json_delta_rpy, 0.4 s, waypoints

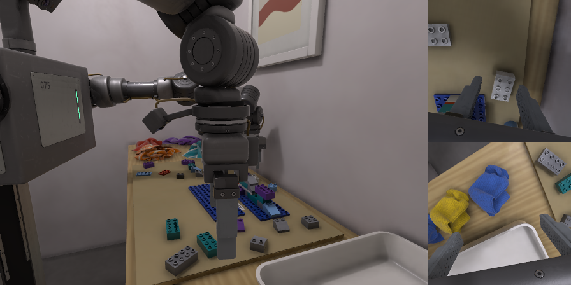R 515 -367 196, 0 0 -100, 0 100 0, 110. L 699 245 72, 0 0 -100, 100 5 0, 50. Base. Camera 486 -653 361, 7 98 -20, 100 -8 -1

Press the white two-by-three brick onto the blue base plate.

{"right": {"position": {"x": 0.0, "y": 0.3, "z": 0.2}}, "left": {"position": {"x": 1.2, "y": 0.5, "z": -13.1}, "rotation": {"roll": 0.0, "pitch": -0.2, "yaw": -0.2}}}
